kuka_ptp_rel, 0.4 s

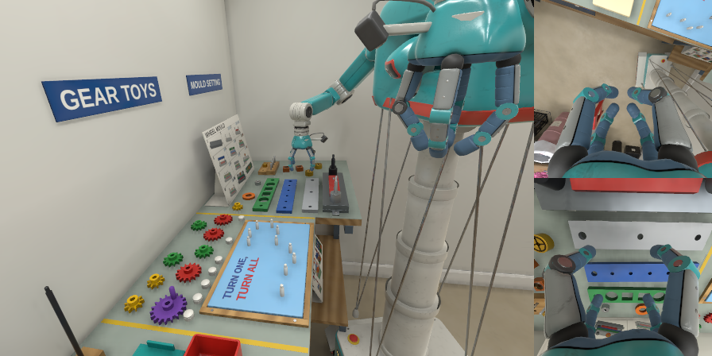R joints 14 53 -41 112 49 -84 15, 324 -329 119, -1 0 -100, 86 52 -1, 95, tips 0 -54 123, 55 0 123, 0 54 123, -55 0 123. L joints 32 100 -29 129 -80 84 -2, 314 414 398, 1 0 -100, 72 -70 0, 21, tips 0 18 123, 18 0 123, 0 -17 123, -17 0 123. Torso joints 651. Base. Camera 510 667 477, -3 -93 -37, -100 6 -7

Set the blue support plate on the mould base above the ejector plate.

R: PTP_REL {A1 7.62, A2 -11.04, A3 -4.09, A4 -19.32, A5 -2.52, A6 4.40, A7 -5.63}
R: GRIP(95.9)
L: PTP_REL {A1 0.00, A2 0.04, A3 0.01, A4 0.07, A5 0.02, A6 -0.03, A7 0.05}
L: GRIP(21.6)
